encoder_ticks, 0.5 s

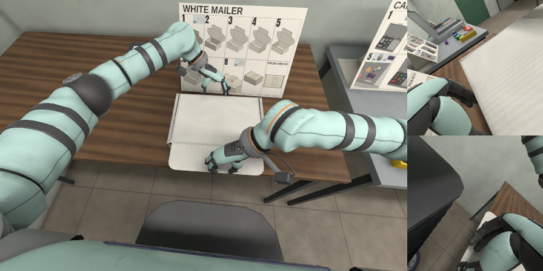R joints 59 49 -62 137 94 -73 25, 266 -24 133, -12 -1 -99, -2 100 0, 26, tips 13 20 104, 18 59 105, 3 58 105. L joints 72 26 -55 57 126 -86 -21, 542 18 95, -24 0 -97, -8 100 2, 54, tips 13 -9 105, 17 -74 106, 4 -77 105. Torso joints 242. Base. Head 6 54. Camera 130 7 568, 47 6 -88, 10 -100 -1
2720,2601,1344,3604,3112,1214,2336,26,13,20,104,18,59,105,3,58,105,2872,2344,1421,2695,3483,1065,1805,54,13,-9,105,17,-74,106,4,-77,105,242,0,0,2048,2112,2666

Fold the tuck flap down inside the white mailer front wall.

2676,2590,1326,3585,3054,1228,2300,26,13,21,104,18,59,106,3,58,105,2873,2343,1422,2694,3483,1064,1804,66,12,-1,105,17,-78,106,4,-80,105,242,0,0,2048,2113,2666
